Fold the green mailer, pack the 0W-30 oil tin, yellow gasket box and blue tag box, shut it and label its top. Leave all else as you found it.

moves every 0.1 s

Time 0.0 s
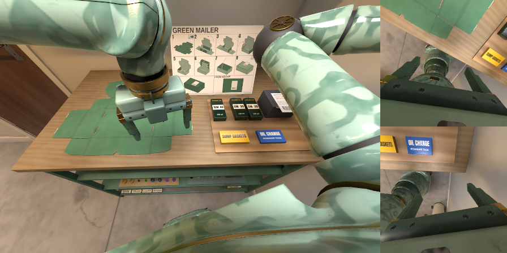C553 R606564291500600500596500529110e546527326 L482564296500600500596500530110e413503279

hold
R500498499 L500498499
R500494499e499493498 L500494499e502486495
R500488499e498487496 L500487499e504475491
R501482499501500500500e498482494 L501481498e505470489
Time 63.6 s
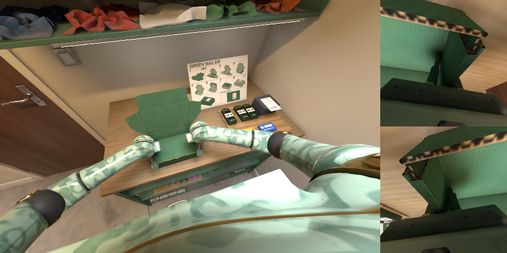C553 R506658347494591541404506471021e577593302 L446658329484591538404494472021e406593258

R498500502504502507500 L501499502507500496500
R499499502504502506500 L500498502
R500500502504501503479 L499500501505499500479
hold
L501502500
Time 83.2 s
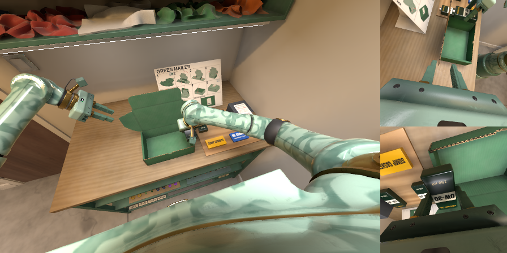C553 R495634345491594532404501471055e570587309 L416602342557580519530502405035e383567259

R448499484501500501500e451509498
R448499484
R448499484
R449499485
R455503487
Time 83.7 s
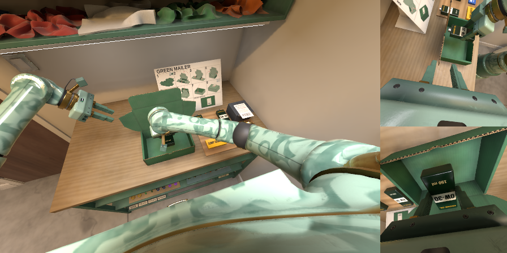C553 R467634337491594533404501471055e544589308 L416602342557580520530502405035e383567259

R463507488
R476506492
R487503496
R496501499
hold
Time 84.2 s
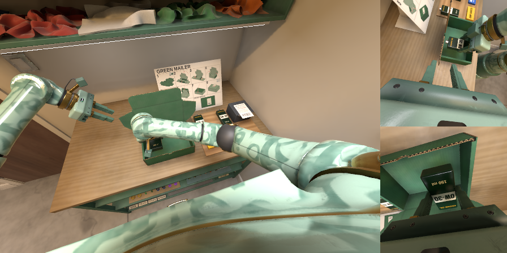C553 R455637333490594533404500471055e532588305 L416602342557580520530502405035e383567259

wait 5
R501499499
hold
hold
hold
R500517500
R500535500
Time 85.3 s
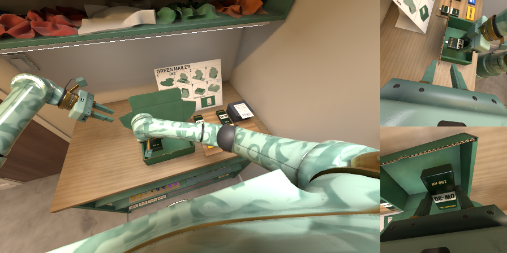C553 R455639333490594533404500471055e533588305 L416602342557580520530502405035e383567259

R501543500
R501541499
R501532499
R501519499
R501509499
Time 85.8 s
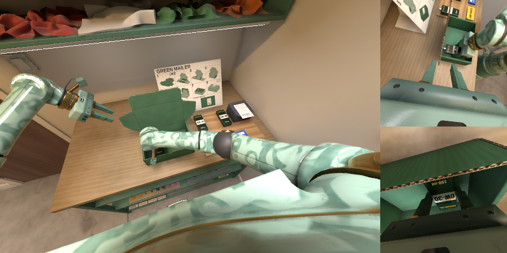C553 R455658333490594533404500471055e530591301 L416602342557580520530502405035e383567259

hold
hold
R500501500500500500515
hold
hold
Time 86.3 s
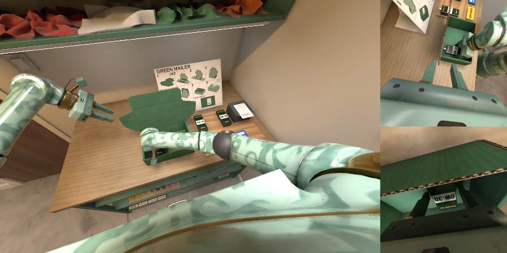C553 R455659333490594533404500471070e530591301 L416602342557580520530502405035e383567259

hold
R501495499
R501476497
R502457496500501500500
R505452497499505500500
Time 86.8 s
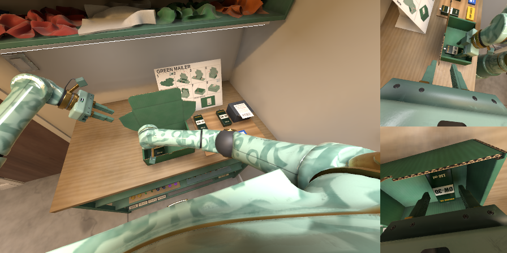C553 R456649332490594533404500471070e533590302 L416602342557580520530502405035e383567259

R510458499498510501500
R518467502497514501500
R526478505496517501500
R532488508496519502500
R535495509496520502515
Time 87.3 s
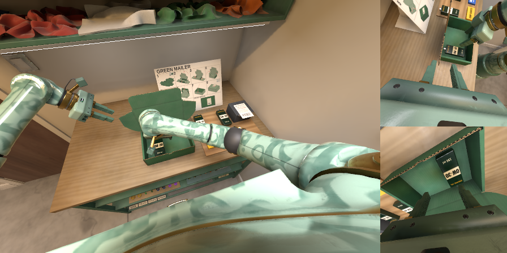C553 R466634334495596529400496497070e540591305 L416602342557580520530502405035e383567259

R535499509496519501500
R536501510496519501500
R536501510496519502500
R535501510496519502500
R535500510496519502500
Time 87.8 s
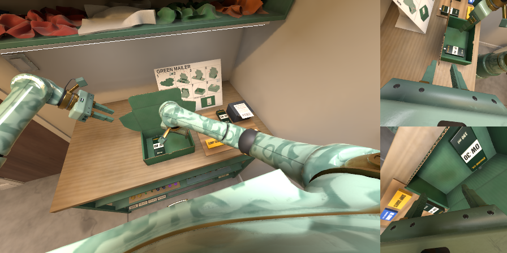C553 R485635339500597523405493532085e553594304 L416602342557580520530502405035e383567259

R535500509496519502500
R535501509495519501500
R534501509495518501500
R535501509496518502500e522501497
R535501507496519502500e522501495
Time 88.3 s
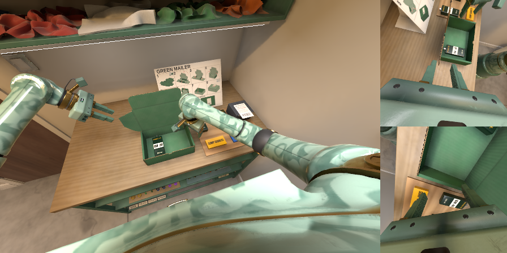C553 R504635344503599514422493562085e565594303 L416602342557580520530502405035e383567259

R536502505496519502500
R535503502496518502500
R535505497496518502500
R535507493496519502500
R534509490496519502500
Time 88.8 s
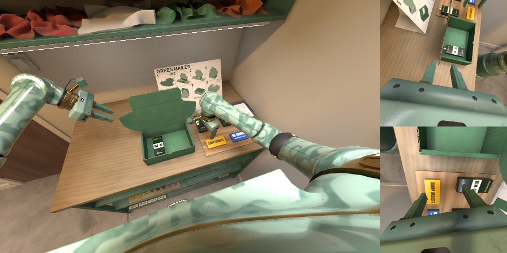C553 R520637345502600507445496584085e580594299 L416602342557580520530502405035e383567259

R531511488496518502500
R526518489496514501500e518504483
R518522492497510501500
R511518495499506500500
R507510497500503500500
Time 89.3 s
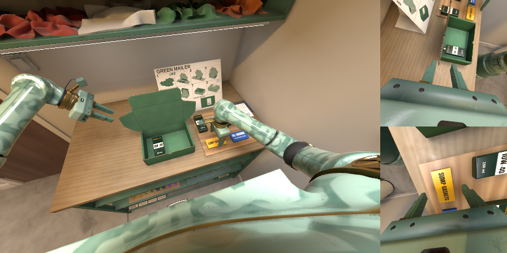C553 R534646339500600500470500595085e588595292 L416602342557580520530502405035e383567259

R503504499
hold
hold
R499499499
R499501499
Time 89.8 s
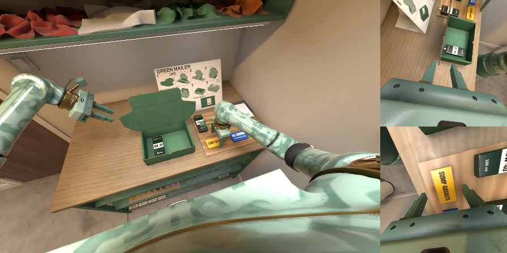C553 R535648339500600500470500596085e589595291 L416602342557580520530502405035e383567259

R500513501
R502525503500501500500
R502529502
R501525501500500500500
R500514500
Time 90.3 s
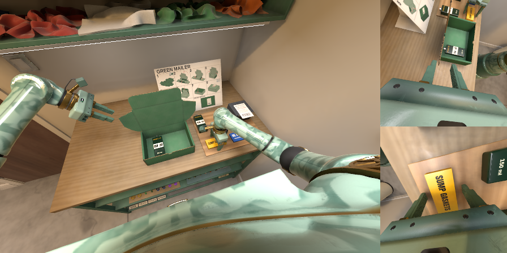C553 R535659340500600499471501596085e586598289 L416602342557580520530502405035e383567259

hold
hold
hold
R500500500500500500460
R500500500500500500460
R500500499500500500460
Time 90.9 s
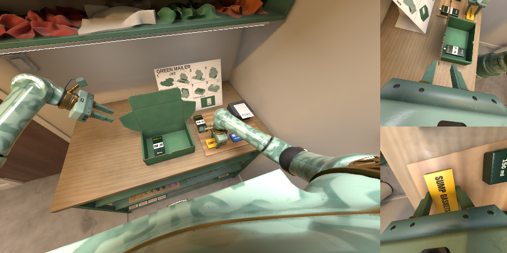C553 R535660340500600499471501596054e586598289 L416602342557580520530502405035e383567259

R500500500500500500490
R500499500500500500490
R500499500500500500490
R500500500501500500490
hold
R500499499500500500500
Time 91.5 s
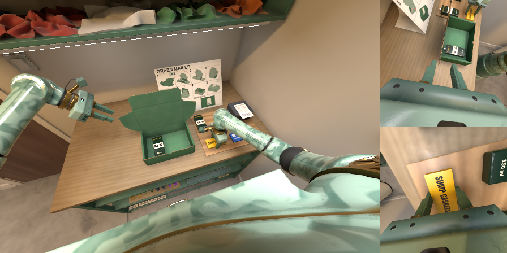C553 R535660340500600500471500596052e586598289 L416602342557580520530502405035e383567259

hold
hold
hold
R499479499
R497458499
R490450498e502491513
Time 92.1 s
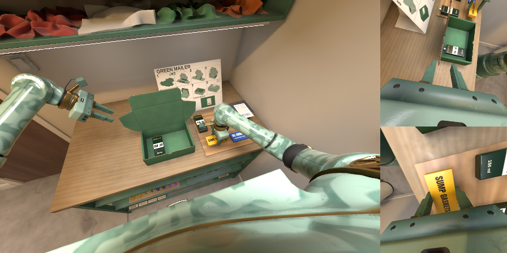C553 R534649340500600501471500596052e588596290 L416602342557580520530502405035e383567259

R480455498
R470467508
R462479519
R456490519
R453496512
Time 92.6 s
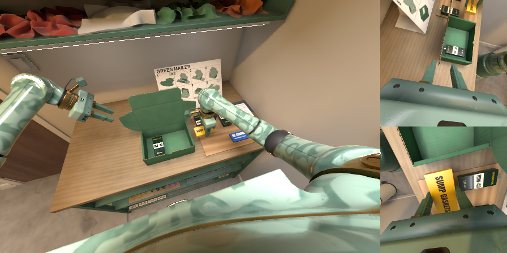C553 R516636346501600499471501596052e575593302 L416602342557580519530502405035e383567259

R451499500e457502508
R450499490e459503503
R450499485e461502500
R451500485e461500499
R457504487
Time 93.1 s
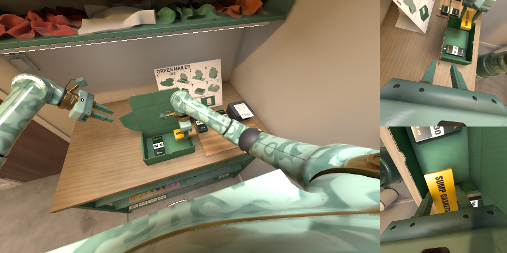C553 R489637341501600499471501596052e553593305 L416602342557580520530502405035e383567259

R466508488
R477506492
R488503496
R495501498
hold
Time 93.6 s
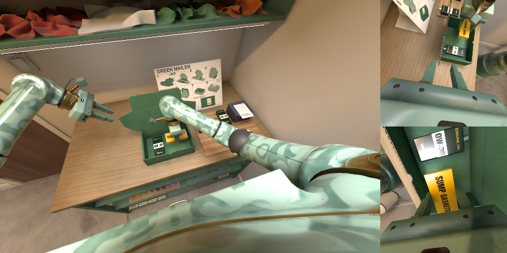C553 R481639338500600500471500596052e544593303 L416602342557580520530502405035e383567259

hold
hold
R501518500
R501536500
R501543499
R501541499
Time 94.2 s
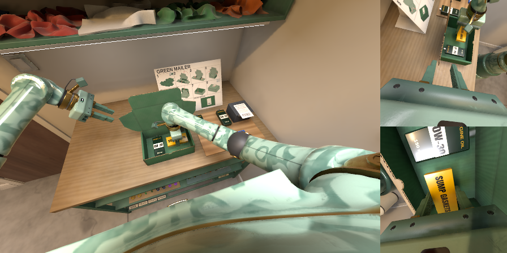C553 R481649338501600499471501596052e543595301 L416602342557580520530502405035e383567259

R500532499
R500520500
R501510500
hold
hold
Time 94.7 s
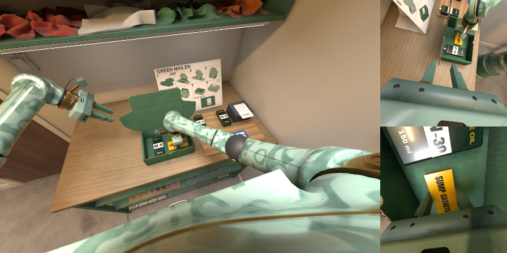C553 R481661338500600500471500596052e542596300 L416602342557580520530502405035e383567259

hold
R500500500500500500517
hold
hold
hold
R500496500
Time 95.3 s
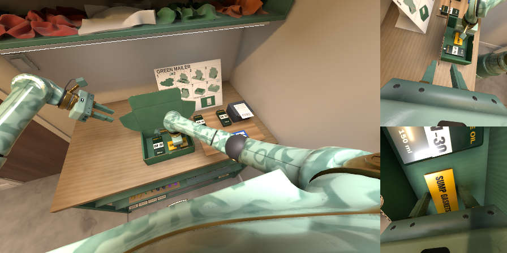C553 R481661338500600500471500596069e541596300 L416602342557580520530502405035e383567259

R500476499
R501455500
R505447501
R511448503
R527461508
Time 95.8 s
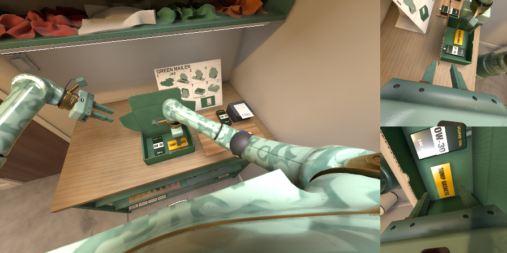C553 R482643338500600500471500596069e546594303 L416602342557580520530502405035e383567259

R542477512499500499519
R551490514
R554497515
R555501513e542501495
R555503511500500500500e540501492
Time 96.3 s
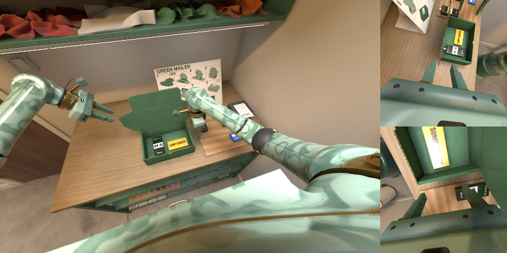C553 R506635345500600500471500596088e566594304 L416602342557580520530502405035e383567259

R555504508e540499490
R555504507e540497489
R556505505e539496487
R556506504e537494485
R556506503e536493484
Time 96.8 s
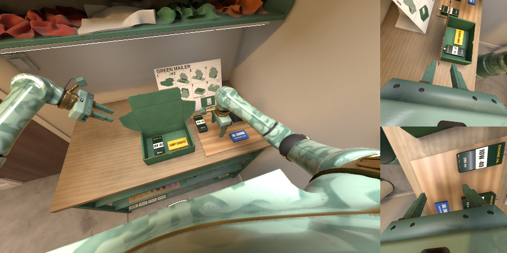C553 R538638349500600500471500596088e588592297 L416602342557580520530502405035e383567259

R555505503e533492484
R555505503500499500500e531491484
R554507503e527491484
R545515502
R532520502
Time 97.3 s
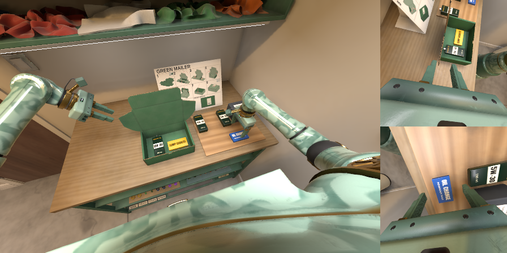C553 R566642351499600500470500595088e602588288 L416602342557580520530502405035e383567259

R520516501
R510509500
R504504500
hold
hold
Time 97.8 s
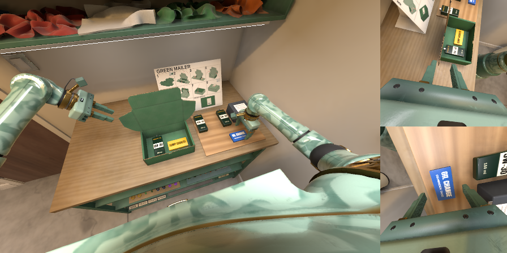C553 R572647351500600500470500595088e603588286 L416602342557580520530502405035e383567259

hold
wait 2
R500499500e507489506
Re515477511
Re517471514
Re514472514
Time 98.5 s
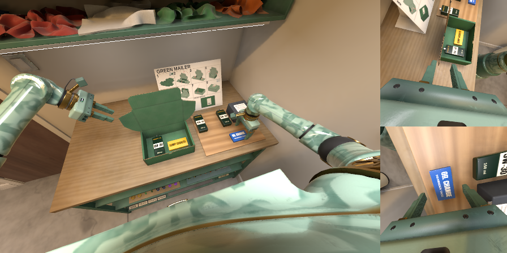C553 R571648351500600500470500595088e608581290 L416602342557580520530502405035e383567259

Re511473513
Re509475513
R501499500e507477512
Re505478512
Re503479511
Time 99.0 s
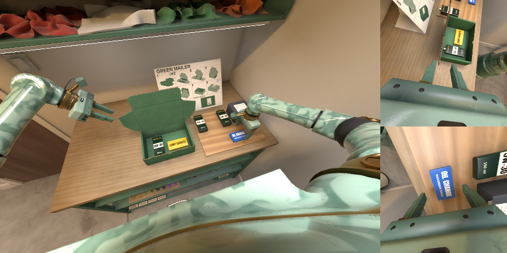C553 R571647351500600500470500595088e612568296 L416602342557580520530502405035e383567259

Re501481510
Re500481511
Re500482510
Re499483510
R500499499500501500500e498483510
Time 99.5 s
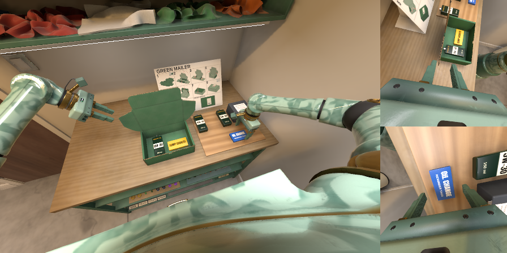C553 R571647351500600500470500595088e613558302 L416602342557580520530502405035e383567259

Re497485509
Re496484510
R500500500e495484510
Re495485509
hold
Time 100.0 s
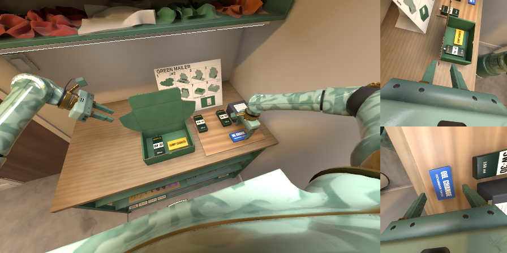C553 R572648351500600500470500596088e611550307 L416602342557580520530502405035e383567259

hold
hold
R498513499
R497527498
R497530498e487513508
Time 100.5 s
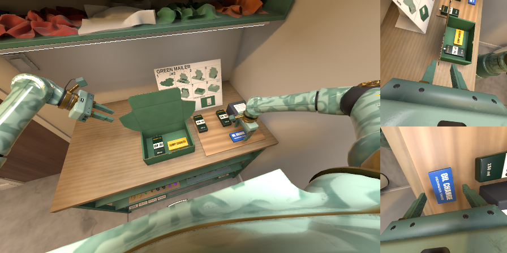C553 R571651351500600500470500595088e608552309 L416602342557580520530502405035e383567259

R499524500
R500514500
hold
hold
hold
